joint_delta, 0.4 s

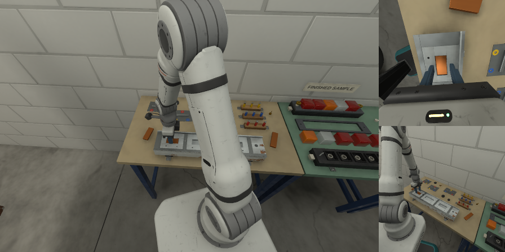R joints -14 27 128 0 25 -58, 454 96 87, 0 0 -100, 95 -31 0, 39. Torso joints 572. Base. Head -15 52. Camera -3 130 747, 60 -17 -78, -27 -96 0

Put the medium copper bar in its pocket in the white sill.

R471510427500564313508 B500500500 E500500
